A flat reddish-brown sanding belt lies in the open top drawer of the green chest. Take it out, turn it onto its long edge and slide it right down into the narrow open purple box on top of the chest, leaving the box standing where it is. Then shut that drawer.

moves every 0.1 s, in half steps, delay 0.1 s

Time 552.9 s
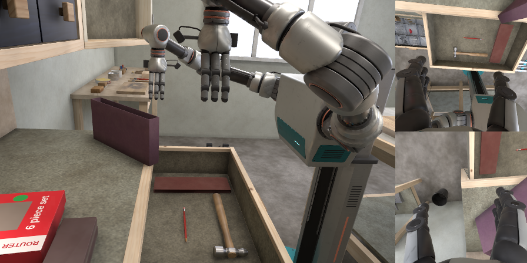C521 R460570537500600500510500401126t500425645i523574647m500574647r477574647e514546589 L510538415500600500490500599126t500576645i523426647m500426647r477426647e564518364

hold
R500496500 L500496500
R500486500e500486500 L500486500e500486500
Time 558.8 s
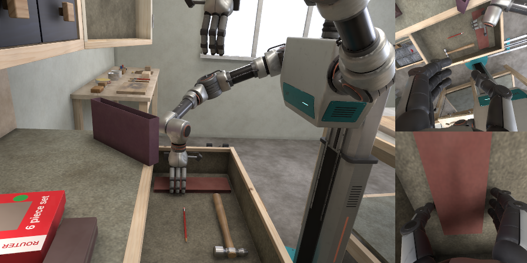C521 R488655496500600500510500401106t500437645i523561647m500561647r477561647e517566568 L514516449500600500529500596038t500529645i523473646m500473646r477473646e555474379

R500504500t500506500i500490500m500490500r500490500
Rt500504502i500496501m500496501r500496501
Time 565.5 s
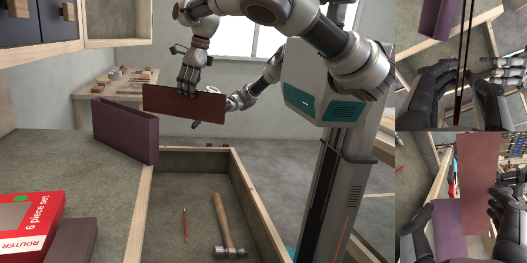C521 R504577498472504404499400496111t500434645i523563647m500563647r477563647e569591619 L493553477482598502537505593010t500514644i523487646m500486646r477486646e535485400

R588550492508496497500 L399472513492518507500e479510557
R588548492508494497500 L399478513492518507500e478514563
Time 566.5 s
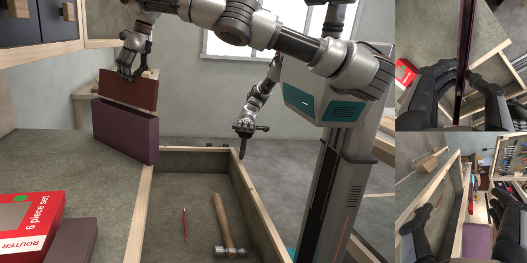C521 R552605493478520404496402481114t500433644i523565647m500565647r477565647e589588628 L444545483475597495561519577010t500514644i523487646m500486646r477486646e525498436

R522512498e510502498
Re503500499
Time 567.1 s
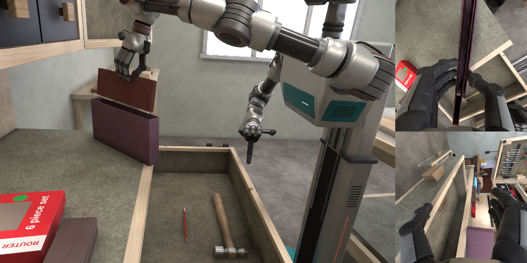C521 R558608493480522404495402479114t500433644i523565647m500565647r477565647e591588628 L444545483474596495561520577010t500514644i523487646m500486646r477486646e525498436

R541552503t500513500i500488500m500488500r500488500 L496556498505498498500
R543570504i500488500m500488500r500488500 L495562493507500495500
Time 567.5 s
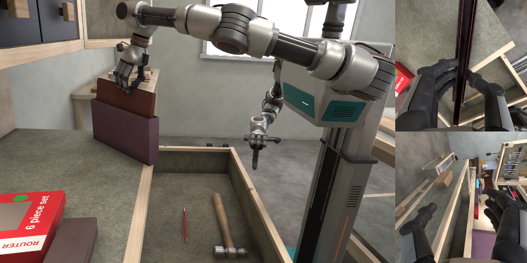C521 R566619493481521404495402479092t500444645i523554647m500554647r477553647e615594622 L443557482476597499560516579010t500514644i523487646m500486646r477486646e523504434

R504590500t500505500i500488500m500488500r500488500 L494546495507500495500
R498578499t500507500i500488500m500488500r500488500 L496532498t500484493i500508497m500509497r500510496
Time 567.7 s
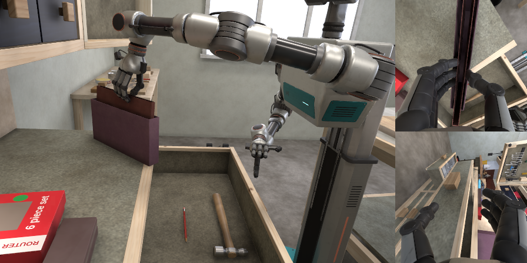C521 R568629494480521404495402479082t500446645i523547647m500547647r477546647e625596615 L442564481479598502560511579010t500514644i523487646m500486646r477486646e522509432

R496560500t500509500i500489500m500489500r500489500 L500514500501500498500t500494498i500503499m500503499r500503499
R496540500t500510500i500495500m500495500r500495500 L502500501t500501500i500499500m500499500r500499500
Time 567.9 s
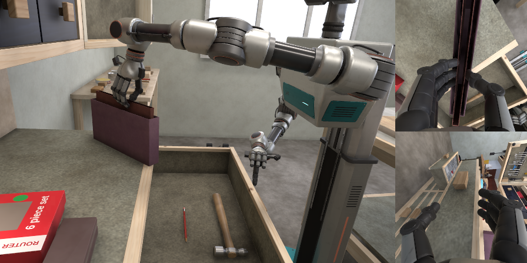C521 R567638493480521404496402479073t500449645i523540647m500540647r477539647e629599610 L441568481480598503560510579010t500514644i523486646m500486646r477486646e522511432

R498520499t500510500i500496500m500496500r500496500 Lt500501500i500499500m500499500r500499500
Rt500511500 Lt500502500i500498500m500498500r500498500
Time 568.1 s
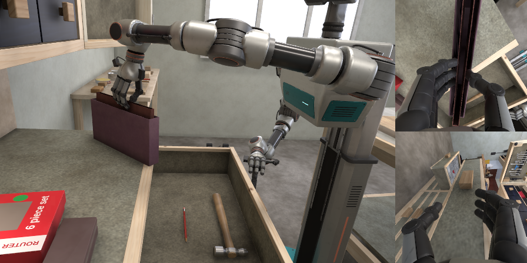C521 R567643493480521404496402479062t500454645i523534647m500534647r477534647e630601607 L442568481481598504560509579012t500515644i523486646m500485646r477485646e522511432

Rt500502500 Lt500502500i500498500m500498500r500498500
Rt500509499i500493499m500493499r500494499 L500498500t500506500i500494500m500494500r500494500
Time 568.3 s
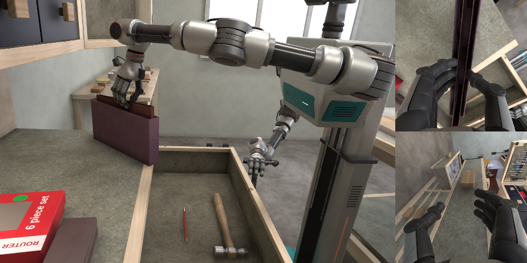C521 R567644493480522404495402479055t500460645i523533647m500533647r477533647e630601607 L442568481481598504560509579015t500517644i523484646m500484647r477484647e522511432

Rt500504500i500499500m500499500r500499500 Lt500510500i500491500m500491500r500491500
Rt500507500i500497500m500497500r500497500 Li500492500m500492500
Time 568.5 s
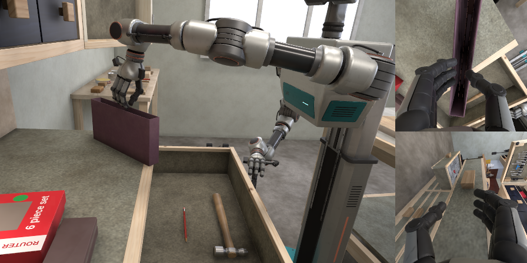C521 R567644493480522405495402479052t500462645i523532646m500532646r477531646e630601607 L442567481480598504560509579018t500518644i523483646m500482647r477482647e522511432

Rt500502500i500502500m500502500r500502500
Ri500502500m500502500r500502500 Li500497500
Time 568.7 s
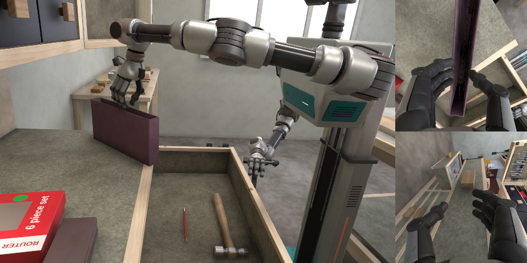C521 R567644493480522405495402479046t500466645i523530646m500530646r477530646e630601607 L442567481480598504560509579030t500524644i523477646m500477647r477476647e522511432

Lr500499500
hold
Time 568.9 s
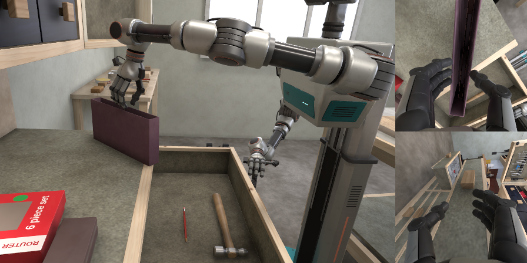C521 R567644493480522405495402479046t500467645i523531646m500531646r477531646e630601607 L442567481480598504560509579034t500526644i523475646m500475647r477475647e522511432

hold
hold
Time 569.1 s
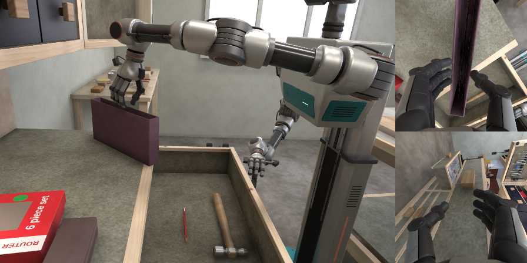C521 R567644493480522405495402479047t500467645i523532646m500532646r477532646e630601607 L442567481480598504560509579035t500527644i523474646m500474647r477474647e522511432

R480500499 L509488500
R461500498 L521476502t500504501i500497500m500497500r500497500
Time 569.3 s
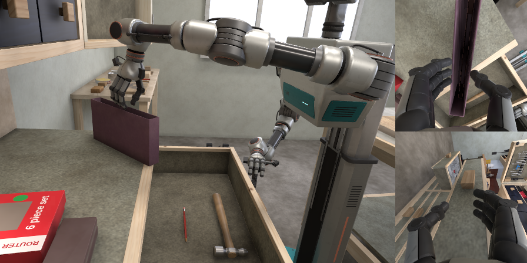C521 R567644493480522405495402479047t500467645i523532646m500532646r477532646e630601607 L442567481480598504560509579035t500527644i523474646m500474647r477474647e522511432

R450500496 L532468503t500509501i500492500m500491500r500491500
R445500494e456518493 L546462503t500514500i500486500m500486500r500486500
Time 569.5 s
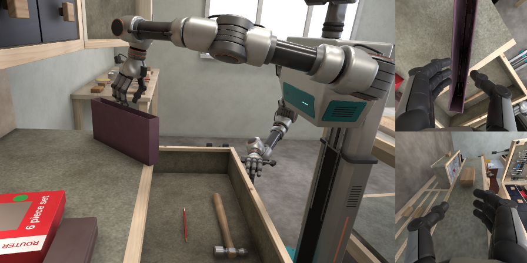C521 R563644493480522404495402479047t500467645i523532646m500532646r477532646e626602607 L444565481480598503560509579036t500527644i523473646m500474647r477474647e522509430

R434500493e447520488 L561464505t500515500i500486500m500486500r500486500
R412502492r500501501 L569468507m500490500r500490500
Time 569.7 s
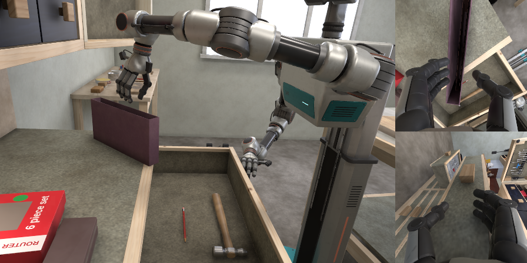C521 R558644492481522404496402479047t500467645i523532646m500532646r477531646e622604606 L449561482480598503560510579049t500534645i523467647m500467647r477467647e523504425

R398502492 L567472506501500498500
R392502491r500502501 L564476506e519458465
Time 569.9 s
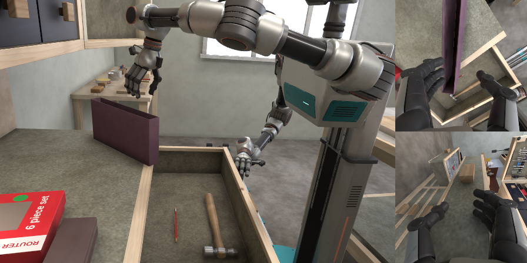C521 R549644491481521404497402479047t500467645i523532646m500532646r477531646e615606605 L457557483479598503560510579064t500541645i523459647m500459647r477459647e525499420

R392502491 L558478505
R393502489 L550480504
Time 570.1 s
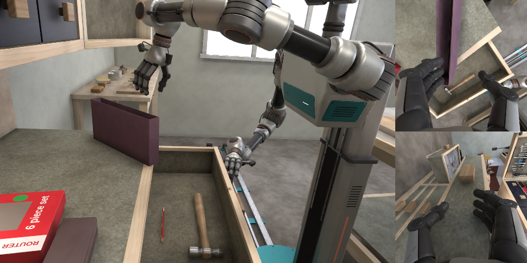C521 R538644490481521404496402479047t500467645i523532646m500532646r477532646e606608603 L465554483479598504560510579068t500544645i523458646m500458647r477458647e527494415

R393502489r500501501 L537486503
R392502491 L521492502
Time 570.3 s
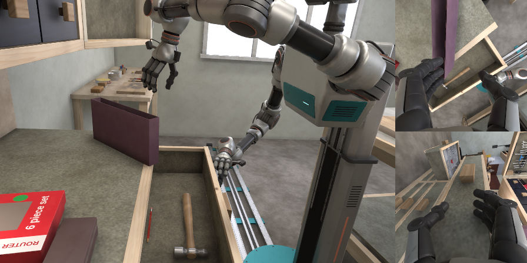C521 R528644489481521404497402479047t500467645i523532646m500532646r477532646e597610600 L471551484479598504560510580069t500544645i523458646m500458647r477457647e529491413

R390502490 L509498500
R391502488e423504458
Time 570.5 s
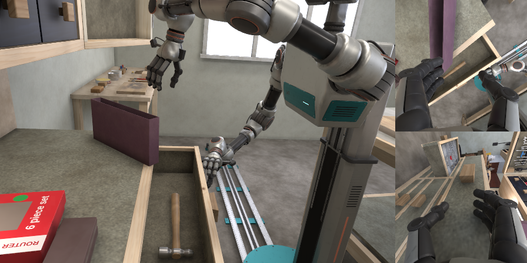C521 R517644488481521404497402479047t500467645i523532646m500532646r477532646e589611597 L474550484480598504560510579069t500544645i523458646m500457647r477457647e529490412

R393502489r500501501
R395502490
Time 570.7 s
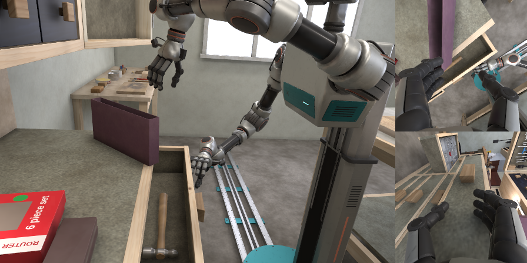C521 R505644487481521404497402479047t500467645i523532646m500532646r477532646e581611592 L474550484480598504560509579069t500544645i523458646m500457647r477457647e530490412

R397502489
R406502489
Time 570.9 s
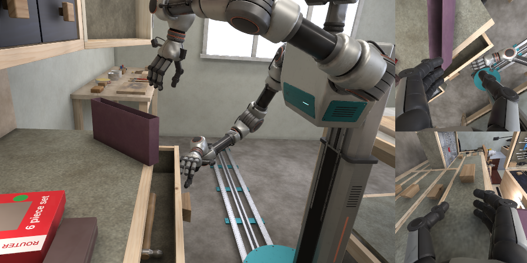C521 R495644486481521404497402479047t500467645i523532646m500532646r477533647e573611587 L474550484480598504560509579069t500544645i523458646m500457647r477457647e529490412

R423502492r500500501
R440502494
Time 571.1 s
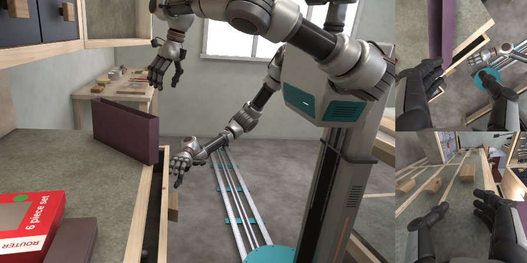C521 R485644485481521404497402480047t500467645i523532646m500532646r477533647e565609582 L474550484480598504560509579069t500544645i523458646m500457647r477457647e529490412

R454502494
R460502495
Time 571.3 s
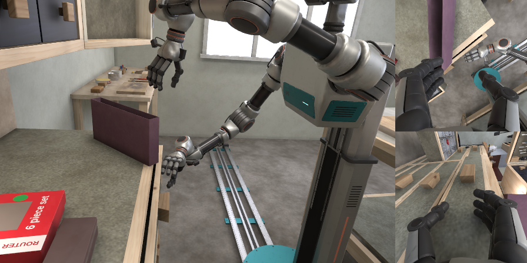C521 R479644485481521404496402479047t500467645i523532646m500532646r477533647e560608579 L474550484480598504560509579069t500544645i523458646m500457647r477457647e529490412

R464502495
R466502496r500499500
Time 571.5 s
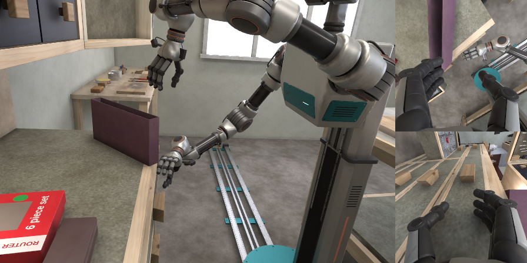C521 R475644484480521404497402479047t500467645i523532646m500532646r477533647e557607576 L474550484480598504560509579069t500544645i523458646m500457647r477457647e529490412

hold
hold
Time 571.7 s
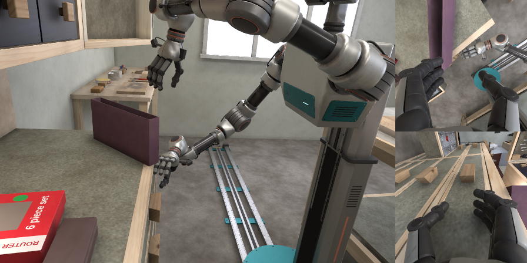C521 R473644484481521404497402479047t500467645i523532646m500532646r477533647e555606574 L474550484480598504560509579069t500544645i523458646m500457647r477457647e529490412

hold
R485504499
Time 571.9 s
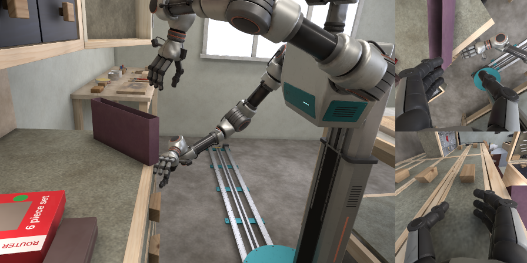C521 R473644484481521404497402479047t500467645i523532646m500532646r477532646e555606574 L475550484480598504560509579069t500544645i523458646m500457647r477457647e529490412

hold
hold
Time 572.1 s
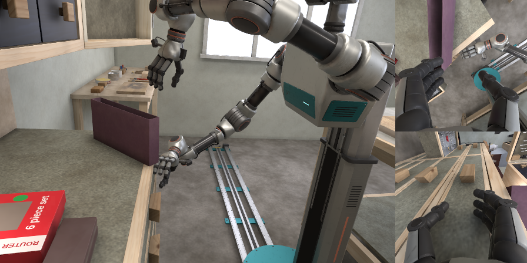C521 R473644484481521404497402479047t500467645i523532646m500532646r477532646e555606574 L475550484480598504560509579069t500544645i523458646m500457647r477457647e529490412

Rr500499501
hold
L491504500
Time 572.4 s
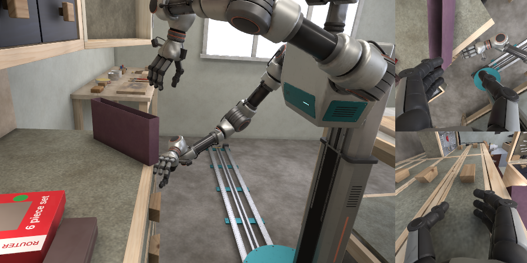C521 R473644484481521404498402479047t500467645i523532646m500532646r477532646e555606574 L475550484480598504560509579069t500544645i523458646m500457647r477457647e529490412

L489506499
hold
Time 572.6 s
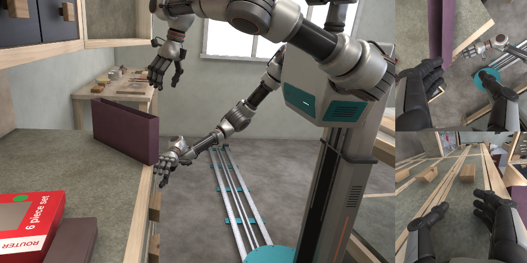C521 R473644484481521404498402479047t500467645i523532646m500532646r477532646e555606574 L474550484480598504560509579069t500544645i523458646m500457647r477457647e529490412

L494504499
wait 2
R504500500
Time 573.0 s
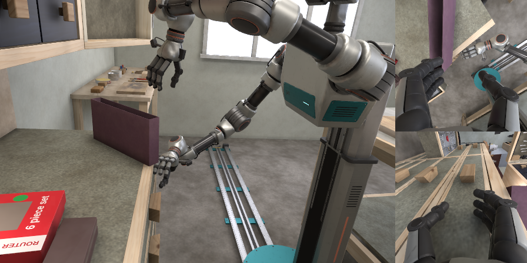C521 R473644484481521404498402479047t500467645i523532646m500532646r477532646e555606574 L474550484480598504560509579069t500544645i523458646m500457647r477457647e529491412

R526498502t500497500i500503500m500503500r500502501
R555492504t500491500i500509500m500509500r500509500
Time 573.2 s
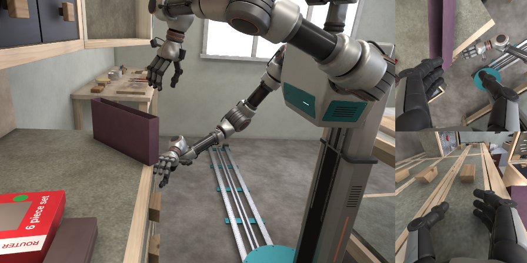C521 R473644484480521404497402479047t500467645i523532646m500532646r477532647e556606575 L474550484480598504560509579069t500544645i523458646m500457647r477457647e529491412

R572482508t500486500i500514500m500514500r500514499
R581470509t500486500i500513500m500513500r500514499
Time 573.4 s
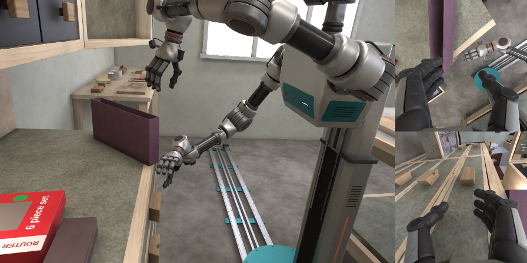C521 R478643484480522405496402478052t500464645i523535646m500535646r477534647e560608580 L473551484481598504560509579069t500544645i523458646m500457647r477457647e529491412

R581464509i500509500m500509500
R573466507e549500548
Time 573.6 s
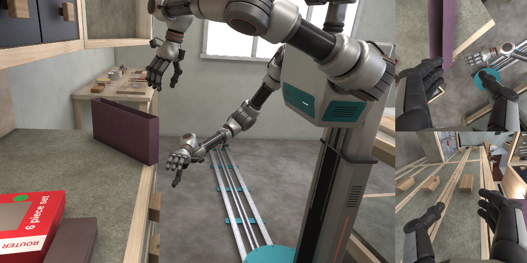C521 R487640485480522405496403478070t500456645i523544647m500544647r477543647e566608587 L473550484480598504560509579069t500544645i523458646m500457647r477457647e529491412

R561470505
R546476503
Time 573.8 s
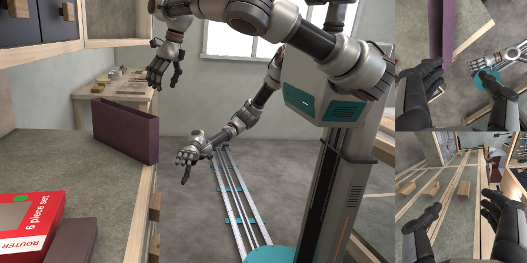C521 R496636486479523405495403478077t500452645i523547647m500547647r477547646e572608593 L473550484480598504560509579069t500544645i523458646m500457647r477457647e529490412

R532484503
R514492503
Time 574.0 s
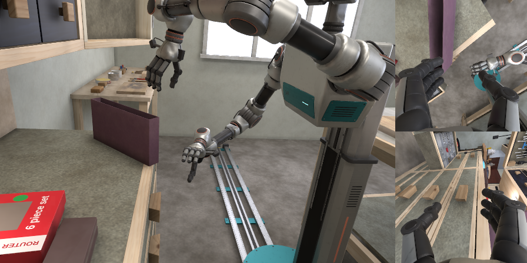C521 R501633487480523405495403478079t500451645i523548647m500548647r477548646e575607597 L473550484480598504560509579069t500544645i523458646m500457647r477457647e529491412

hold
hold
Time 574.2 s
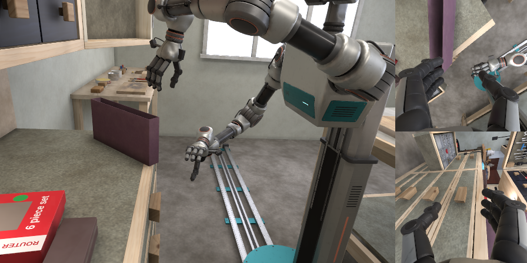C521 R503632487480522405495403478079t500451645i523548647m500548647r477548646e576607598 L473550484480598504560509579069t500544645i523458646m500457647r477457647e529490412

R501500498
hold
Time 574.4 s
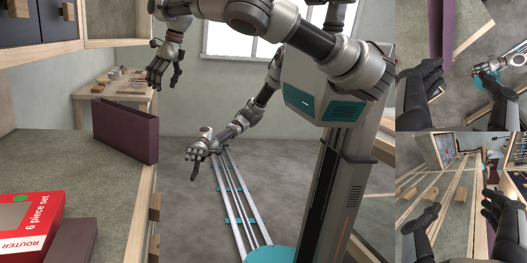C521 R503632487480522405495402478079t500451645i523548647m500548647r477548646e576607598 L473550484480598504560509579069t500544645i523458646m500457647r477457647e529490412

hold
hold
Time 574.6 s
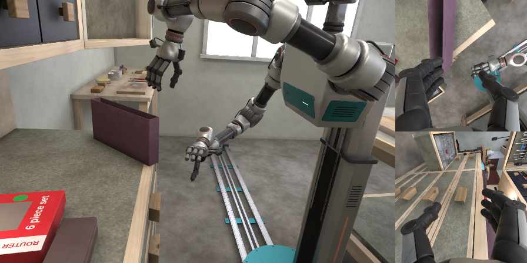C521 R503632487480522405495402479079t500451645i523548647m500548647r477548646e576607598 L473550484480598504560509579069t500544645i523458646m500457647r477457647e529490412

hold
hold
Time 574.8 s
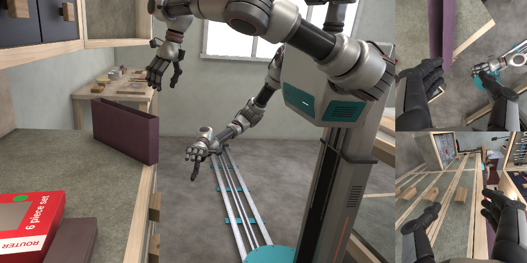C521 R503632487480522405495402479079t500451645i523548647m500548647r477548646e576607598 L473550484480598504560509579069t500544645i523458646m500457647r477457647e529490412

hold
hold
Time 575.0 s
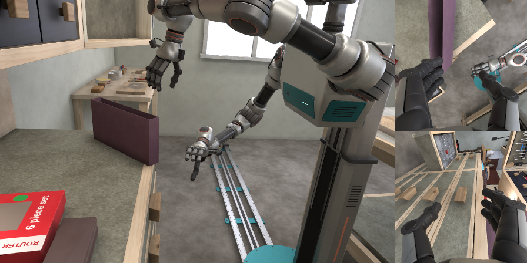C521 R503632487480522405495402479079t500451645i523548647m500548647r477548646e576607598 L473550484480598504560509579069t500544645i523458646m500457647r477457647e529490412

hold
hold
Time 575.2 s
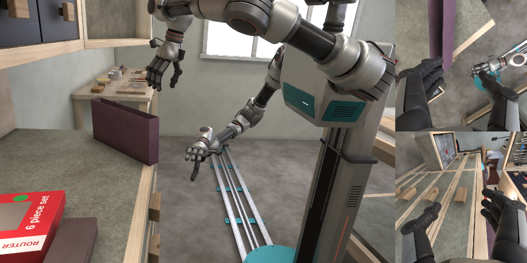C521 R503632487480522405495402479079t500451645i523548647m500548647r477548646e576607598 L473550484480598504560509579069t500544645i523458646m500457647r477457647e529490412

done
